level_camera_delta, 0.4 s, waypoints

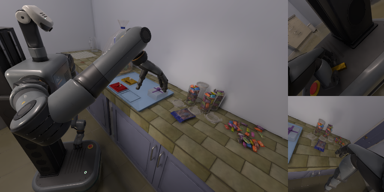R 52 283 524, 1 100 0, 98 -1 18, 96, tips 17 -11 123, 29 104 124, 6 105 125, -18 105 121. L -521 1091 758, 0 100 0, 0 0 100, 4, tips 17 -31 107, 25 -58 109, 6 -44 68, -13 -40 60. Base. Camera 1345, 4 54 84, 100 -8 0

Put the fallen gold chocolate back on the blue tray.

R500500500t500500501i500500500m500499500r500500500 L500487500500500500496t501494498i499508496m500500497r500499498
